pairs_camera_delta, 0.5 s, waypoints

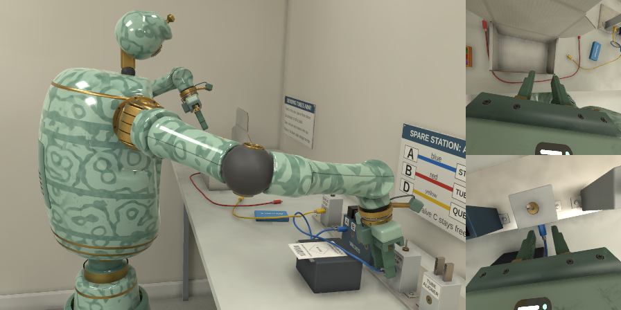R 333 247 945, 23 93 27, 22 22 -95, 33. L -109 -110 1655, 43 90 2, 8 -1 -100, 33. Base. Camera 506, 3 -97 -23

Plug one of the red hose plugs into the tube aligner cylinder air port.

R: position x=-9 y=-29 z=-7 rotation rx=+0.1 ry=+0.1 rz=-0.3 | L: position x=+0 y=+1 z=+0 rotation rx=-0.4 ry=+0.2 rz=-0.1
